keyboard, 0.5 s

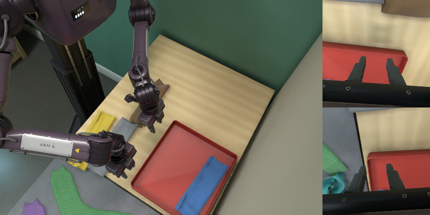R -101 1035 308, 16 98 -10, 51 0 86, 40. L 0 1032 489, 17 98 -10, 51 0 86, 40. Base. Camera 1957, 2 88 48, 100 -2 0

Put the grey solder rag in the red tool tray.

R> a75 f39 w31 i2 q1 j4 z3 L> a76 f40 w29 i2 q1 j4
